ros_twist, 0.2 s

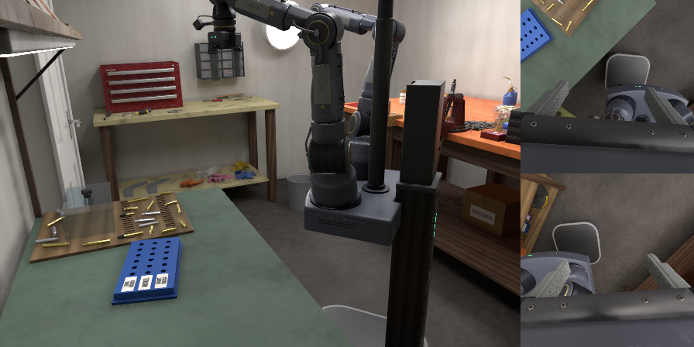R 301 -347 408, 0 0 -100, 0 -100 0, 110. L 366 250 446, 0 0 -100, 0 -100 0, 110. Base. Camera -324 1303 547, 46 -83 -31, -88 -48 -4

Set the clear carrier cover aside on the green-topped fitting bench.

right_twist: {linear: {x: -0.002, y: -0.003, z: 0.000}, angular: {x: 0.00, y: 0.00, z: 0.00}}
right_gripper: {position: 0.110}
left_twist: {linear: {x: -0.003, y: 0.001, z: 0.001}, angular: {x: 0.00, y: 0.00, z: 0.00}}
left_gripper: {position: 0.110}
cmd_vel: {linear: {x: 0.055, y: 0.028}, angular: {z: -0.28}}
